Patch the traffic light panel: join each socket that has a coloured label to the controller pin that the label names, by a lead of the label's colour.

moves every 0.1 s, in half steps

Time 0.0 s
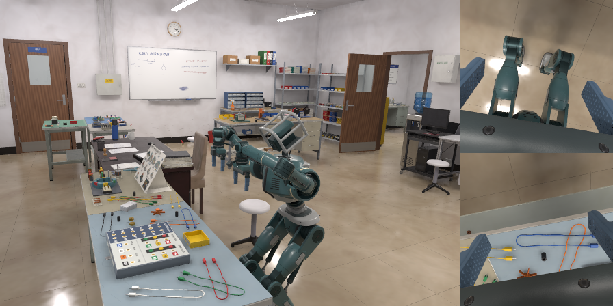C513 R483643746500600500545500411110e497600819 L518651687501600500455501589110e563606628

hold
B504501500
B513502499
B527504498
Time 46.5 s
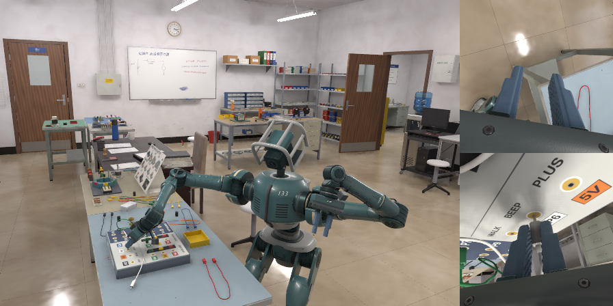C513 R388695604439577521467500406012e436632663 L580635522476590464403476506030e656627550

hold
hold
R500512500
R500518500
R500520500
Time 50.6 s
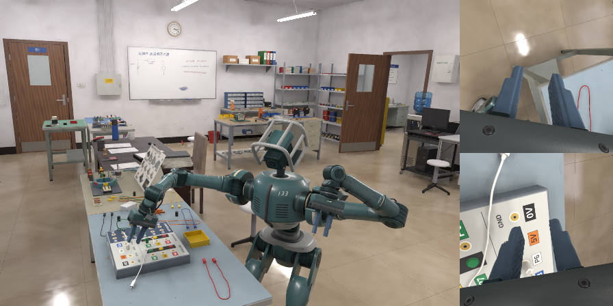C513 R403674572463591483420459456030e438629655 L580635522476590464403476506030e656627550

R518510446459536476500
R516516447459536473500e498514490
R514528450462538473500
R511540459464538472500
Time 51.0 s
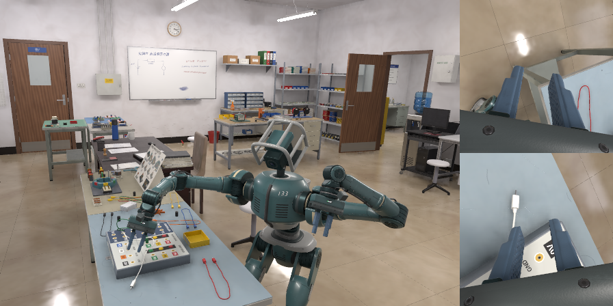C513 R406678560473590465406468492030e438633653 L580636522476590464403476506030e656627550

R509554464465536470500
R505564472465536470500
R503572476469534471500
R501576482475526477500
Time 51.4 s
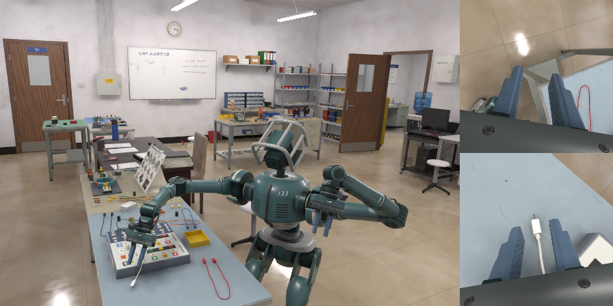C513 R408691554481584450403491523030e436642654 L580635522476590464403476506030e656627550

R498570485484516485500
R497554489493508493500
R498534493
R499516499
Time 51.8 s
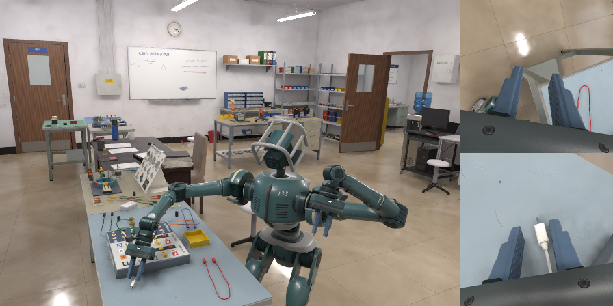C513 R407702551482582445405500531030e437648653 L580636522476590464403476506030e656627550

R500504500
hold
hold
R499512504506490497500
R497524506510482495500
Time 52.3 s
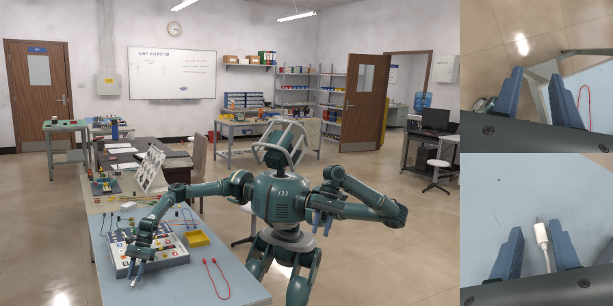C513 R407704552484583446404500528030e437649653 L580635522476590464403476506030e656627550

R499526504508488497500
R499520501
R499516501
R500514500
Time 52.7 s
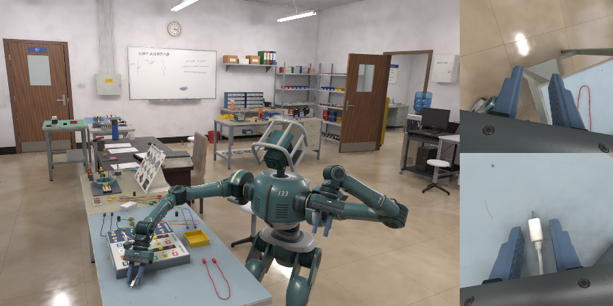C513 R407709552488585448403501523030e437651651 L580636522476590464403476506030e656627550

R500508500
hold
hold
R500502500500500500470
hold
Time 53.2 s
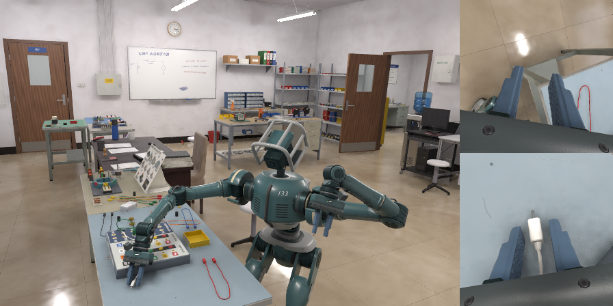C513 R407710552488585448403500523025e437651651 L580636522476590464403476506030e656627550

hold
hold
hold
hold
R501490499
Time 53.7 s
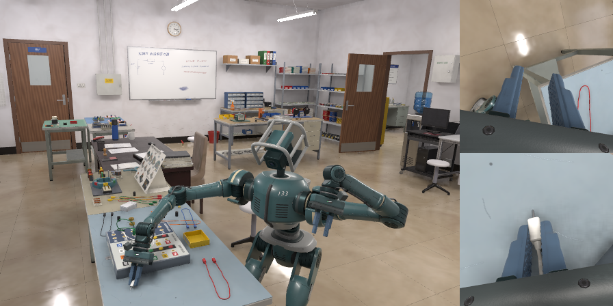C513 R407710552488585448403500523012e437651651 L580636522476590464403476506030e656627550

R500468500
R499434504501506496500
R498404511504516490500
R495392517505528483500
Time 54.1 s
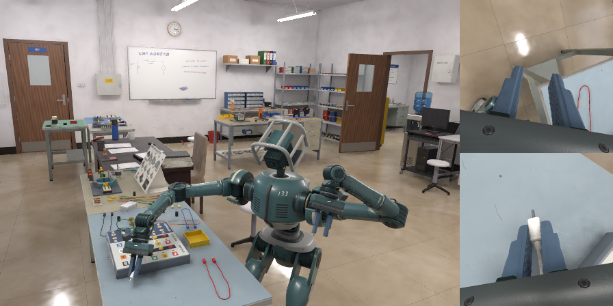C513 R407698553488586450404503528012e437646652 L580636522476590464403476506030e656627550

R492392523506538479500e501442501
R491398530508544474500
R493400531507546471500
R490410534507548471500
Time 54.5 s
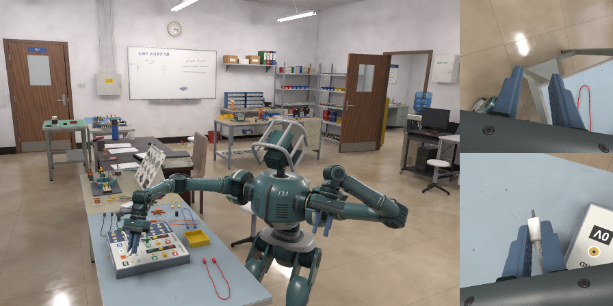C513 R405675559490590457419518556012e437634652 L580636522476590464403476506030e656627550

R487418540507550471500
R486432553506550470500
R483446563503550470500
R480460572503552470500
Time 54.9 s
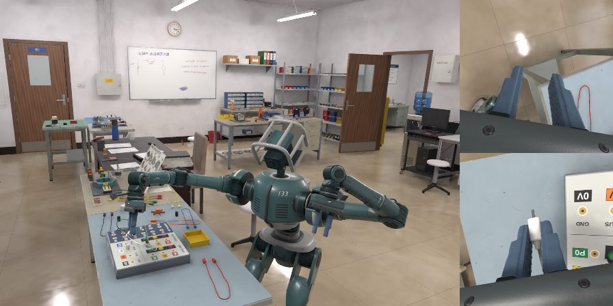C513 R402660570495593464451530582012e438628655 L580636522476590464403476506030e656627550

R479474576504552469500
R479486579503552467500
R478498580500550467500
R478506583500550467500
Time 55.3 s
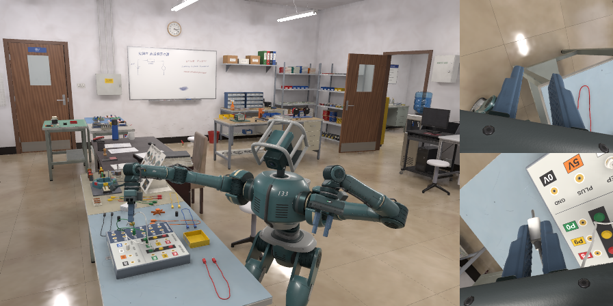C513 R397656587504594465494535593012e436628664 L580636522476590464403476506030e656627550

R479512581500550467500
R479516581502550466500
R479518581499550466500
R476520584499548466500
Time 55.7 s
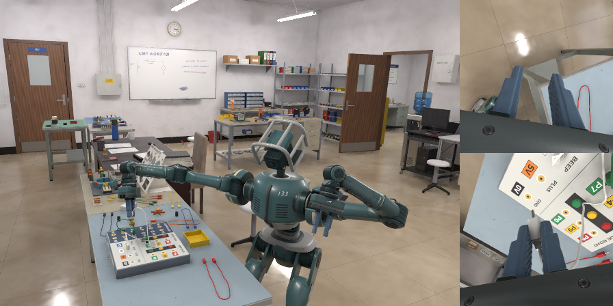C513 R393659604513591462537531588012e436631677 L580636522476590464403476506030e656627550

R475520589499548466500
R475522592497546465500
R475522594497544465500
R474524599496542466500
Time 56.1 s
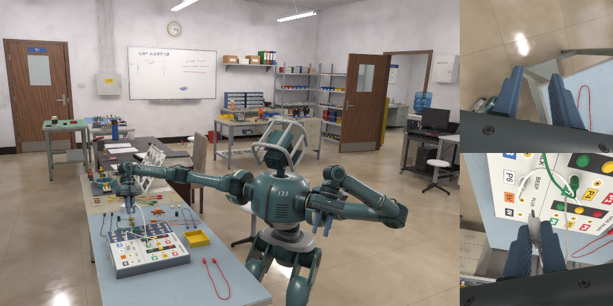C513 R388663621520587455567521571012e437636688 L580636522476590464403476506030e656627550

R473526600496538469500
R472540597497534470500
R475560589498528473500
R481578564498520482500
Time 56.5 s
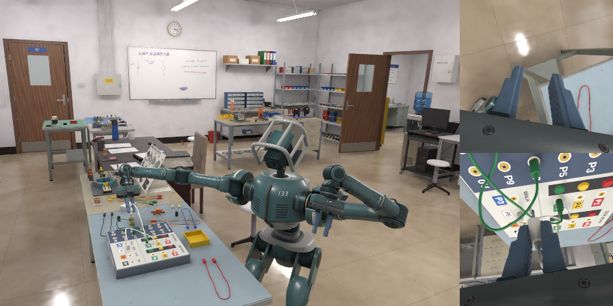C513 R382673644527579446588502547012e438640695 L580636522476590464403476506030e656627550

R490588534
R496578510
R499558501
R500534500
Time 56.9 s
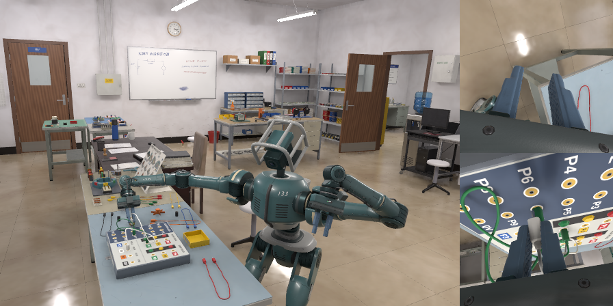C513 R380689649528578444590499544012e438644696 L580636522476590464403476506030e656627550

hold
hold
hold
R500508500
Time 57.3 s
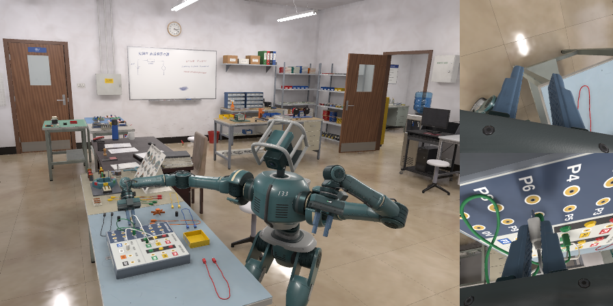C513 R380690649527578444590500544012e438645696 L580636522476590464403476506030e656627550

R503516500
R503516500
R503510500
R500508500
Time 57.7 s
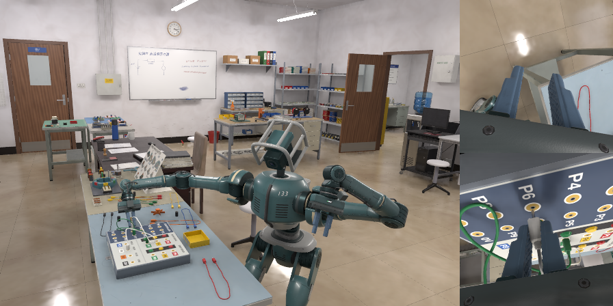C513 R381693649527578444590500544012e439646697 L580636522476590464403476506030e656627550

R500508500
R500510500
R500510500
R500508500
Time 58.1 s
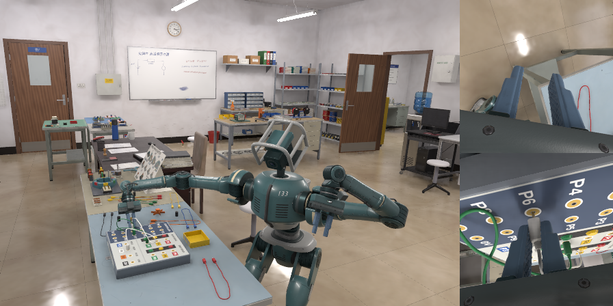C513 R381695649527578444590500544012e438646697 L580636522476590464403476506030e656627550

hold
hold
R500512500
R500516500
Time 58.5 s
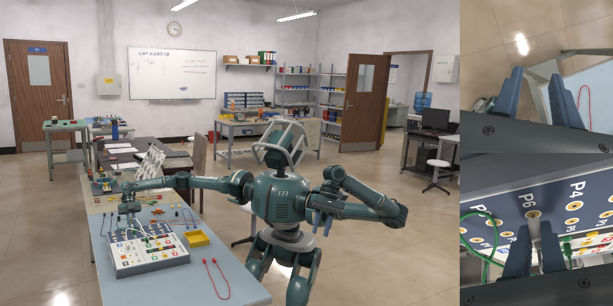C513 R381696649527578444590500544012e439646697 L580636522476590464403476506030e656627550

R500520500
R500522500
R500528500
R500532500
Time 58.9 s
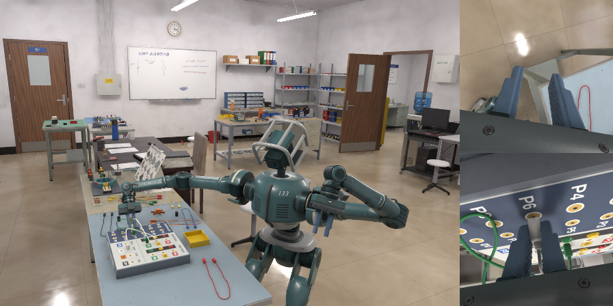C513 R381696649527578443590501544012e438647696 L580636522475590464403476506030e656627550

R500534500
R500534500504500498500
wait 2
R501538501
R501544501
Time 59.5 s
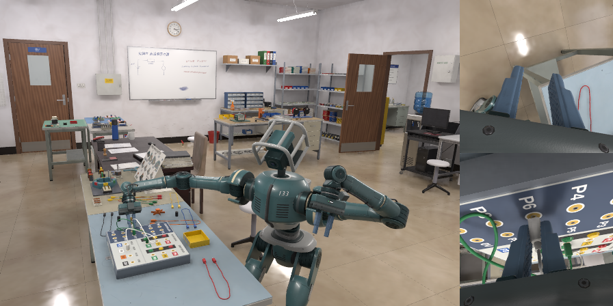C513 R381696649526577442590502543012e439647697 L581636522475590464403476506030e656627550

hold
hold
hold
R499520501
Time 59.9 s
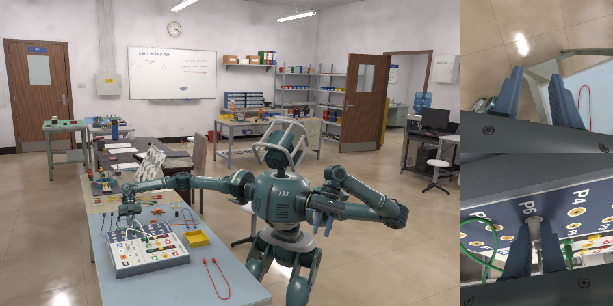C513 R381697649527577442590501543012e438647696 L580636522475590464403476506030e656627550

R499508501
R499502501
R499496501
hold
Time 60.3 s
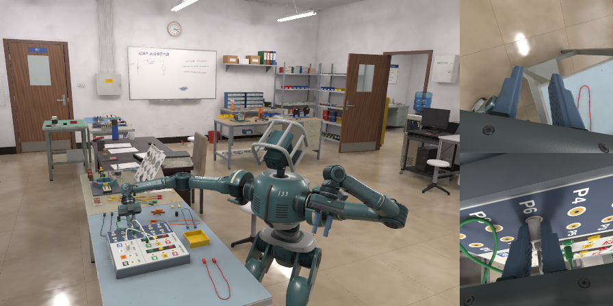C513 R381698648528578444590499544012e438647696 L580636522476590464403476506030e656627550

hold
hold
R500500500500500500500
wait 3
R500500500500500500510
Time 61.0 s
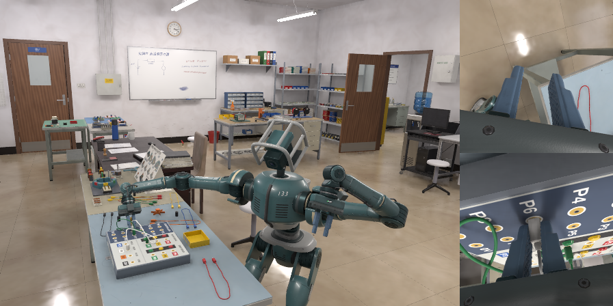C513 R381698648528578444590499544012e438647696 L580635522476590464403476506030e656627550

hold
hold
hold
R499494504
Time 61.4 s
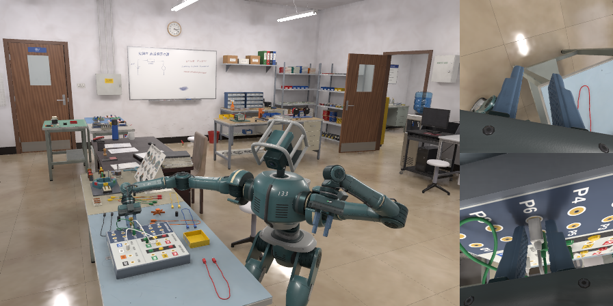C513 R381697649528578444590499544022e438647696 L580635522476590464403476506030e656627550

R494478516
R488456524499500501500
R485430527497500503500
R487412526493500507500
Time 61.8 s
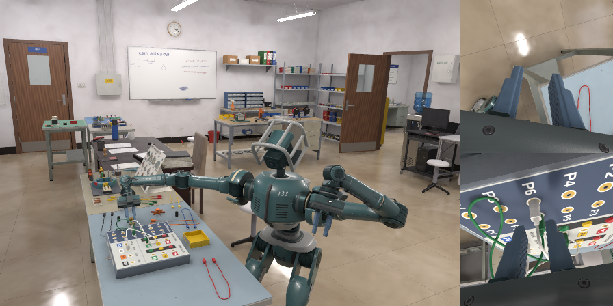C513 R378686654526578443590502544022e438645696 L580635522476590464403476506030e656627550

R491404522484502515500
R495408517477502519500
R496416513477502519500
R496430507479502514500
